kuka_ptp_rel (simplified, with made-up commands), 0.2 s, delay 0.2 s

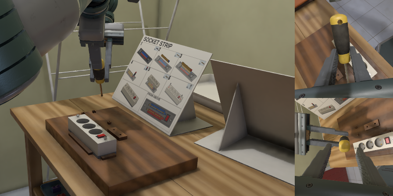R joints 114 65 -90 123 -64 57 -99, 531 -180 300, 28 65 -71, -28 -65 -71, 56. L joints 91 20 -77 90 119 -72 -44, 563 -103 217, -26 -61 -75, -92 39 0, 27. Torso joints 605. Base. Camera 276 -952 463, 44 84 -32, 89 -45 5

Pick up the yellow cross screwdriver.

R: PTP_REL {A1 -0.94, A2 -1.85, A3 -2.16, A4 0.47, A5 -3.05, A6 -2.94, A7 1.80}
L: GRIP(0.0)
SET_torso({t1 1.2})
